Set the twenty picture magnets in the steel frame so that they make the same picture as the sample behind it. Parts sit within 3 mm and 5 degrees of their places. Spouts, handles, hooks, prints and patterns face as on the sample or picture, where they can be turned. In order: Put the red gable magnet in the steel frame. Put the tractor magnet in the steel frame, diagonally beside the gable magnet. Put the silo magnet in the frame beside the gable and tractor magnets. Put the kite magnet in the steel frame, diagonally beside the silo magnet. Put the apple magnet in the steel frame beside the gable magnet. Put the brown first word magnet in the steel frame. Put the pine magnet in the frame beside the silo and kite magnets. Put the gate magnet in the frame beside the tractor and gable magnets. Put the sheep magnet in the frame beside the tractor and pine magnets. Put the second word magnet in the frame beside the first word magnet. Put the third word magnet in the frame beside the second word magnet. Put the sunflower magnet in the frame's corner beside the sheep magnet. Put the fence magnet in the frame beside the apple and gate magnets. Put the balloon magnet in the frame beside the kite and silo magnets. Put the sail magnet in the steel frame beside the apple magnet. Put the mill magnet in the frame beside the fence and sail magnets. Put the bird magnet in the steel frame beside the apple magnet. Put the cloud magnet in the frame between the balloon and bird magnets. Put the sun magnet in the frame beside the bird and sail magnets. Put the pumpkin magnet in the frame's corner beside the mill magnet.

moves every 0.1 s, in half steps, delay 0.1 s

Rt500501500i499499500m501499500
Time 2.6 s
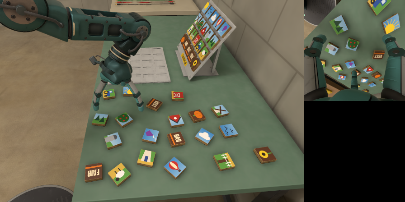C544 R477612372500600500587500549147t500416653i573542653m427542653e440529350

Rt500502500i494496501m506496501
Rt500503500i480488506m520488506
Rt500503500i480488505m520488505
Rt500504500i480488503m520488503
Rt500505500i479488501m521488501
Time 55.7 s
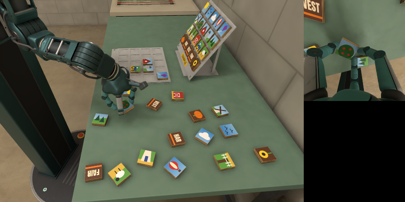C544 R476622374500600498431499427041t500448654i515509651m485509651e408567398

R526500618496460499500
R527500621497458499500
R528500623497458499500
R527500621496462499500
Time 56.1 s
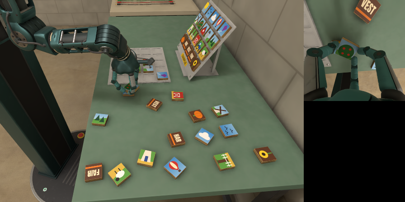C544 R481622400502600494456496410041t500448654i515509651m485509651e407567398

R527500621496464499500
R528500625496466499500
R528500625498470501500
R528500623498472501500
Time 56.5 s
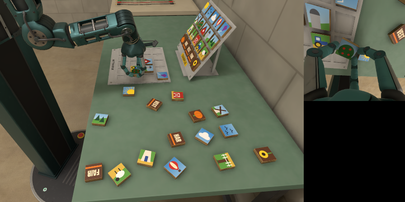C544 R487622427504599490482491402041t500448654i515509651m485509651e416566400

R528500623496476499500
R528502623496480499500
R527506621497482499500
R527510613498484501500
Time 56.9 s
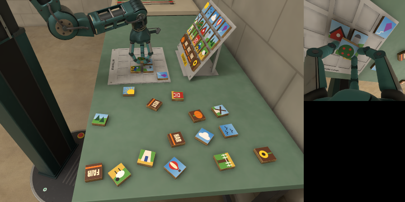C544 R493623454505599487499487401041t500448654i515509651m485509651e430563410

R521514596498488501500
R516514572497492499500
R511512543
R506508519502498499500
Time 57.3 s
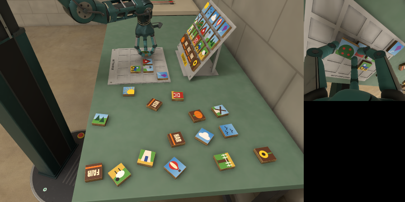C544 R498626474507599484507484402041t500448654i515509651m485509651e444554426

hold
R500500500
R500500500
hold
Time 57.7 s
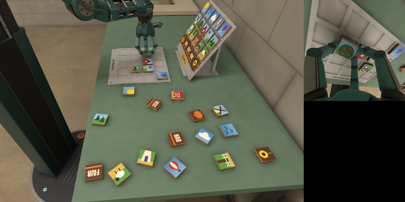C544 R498627474507599485508485401041t500448654i515509651m485509651e444554426

hold
R502508499502500499500
R502516499506500500500
R502514499
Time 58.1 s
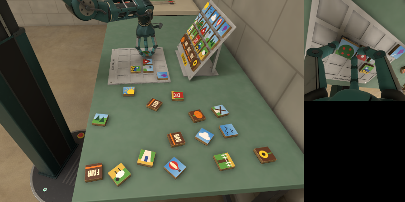C544 R498628475507599486508486401041t500448654i515509651m485509651e444554426

R499510498
R500506500
R498504501
Rt500504500
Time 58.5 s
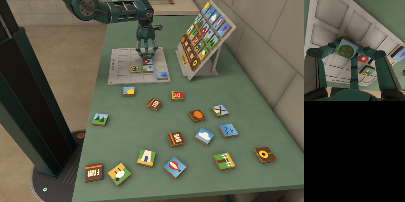C544 R498630475507599488508488401041t500448654i515509651m485509651e445553426

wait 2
Rt500494500
hold
Rt500494500
Rt500494500
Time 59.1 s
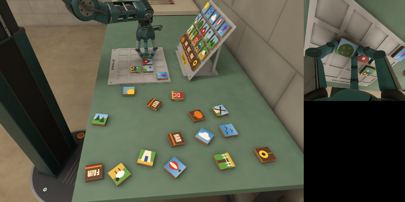C544 R498630474507599488508488401044t500443654i515509651m485508651e444554426

Rt500494500
Rt500494499
Rt500494499
Rt500494499
